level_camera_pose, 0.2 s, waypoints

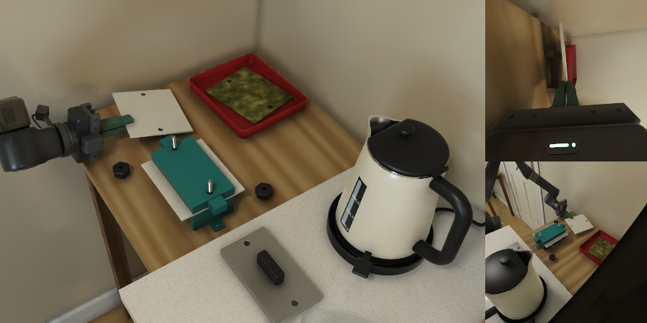R -221 788 839, 77 21 60, 17 -98 13, 3. Camera 838, 2 73 68, 100 -3 0
R445697460577521560517402513003

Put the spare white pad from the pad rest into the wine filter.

R454677442574513566510401509000
